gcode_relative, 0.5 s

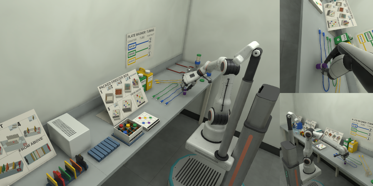R 452 -280 64, 30 -25 -92, 64 77 0, 8, tips 22 45 176, 22 86 178, 9 62 98, -14 57 87, -30 57 78. Base. Camera -196 1258 945, 52 -69 -50, -78 -62 4

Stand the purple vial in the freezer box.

G91 G1 X1.5 Y2.4 Z25.6 A0.0 B0.3 C0.8 S0.0
M100 (middle) 0.2 0.6 -5.9
M100 (ring) -0.7 1.3 -5.5
M100 (little) -1.0 1.4 -4.1
